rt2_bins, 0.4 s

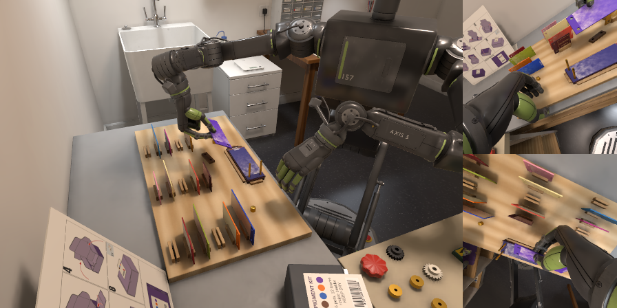R 409 -353 144, -41 74 -54, 37 -41 -83, 0, tips 15 39 123, 24 53 125, 7 53 125, -10 42 56, -22 42 51. L 430 -89 88, -9 -11 -99, -80 61 0, 35, tips 15 -22 125, 21 -71 125, 4 -72 126, -12 -73 122, -27 -75 109. Base. Camera 1046 66 618, -71 -39 -59, -48 88 0

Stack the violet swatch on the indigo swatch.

0 118 186 112 171 182 132 255 128 128 128 128 128 128 128 128 128 128 128 128 128 128 128 128 128 128 128 128 128 162 128 128 128 128 128 128 128 128 128 128 128 128 128 128 128 128 128 128
